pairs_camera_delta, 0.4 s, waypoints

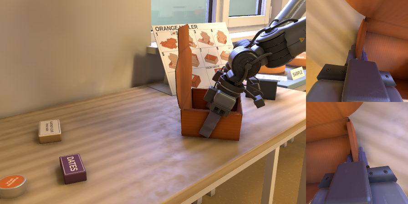R 199 8 1065, -47 80 37, 24 -29 93, 14. L 144 76 847, -39 84 36, 23 -30 93, 13. Base. Camera 1133, 0 -95 -30

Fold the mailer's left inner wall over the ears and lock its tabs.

R: position x=+8 y=+16 z=+5 rotation rx=+0.9 ry=-0.8 rz=+2.4 grip=-3 | L: position x=+4 y=+3 z=+1 rotation rx=+0.2 ry=-0.6 rz=+2.0 grip=-3 | base forward=+0 left=+0 turn_left=+0.0
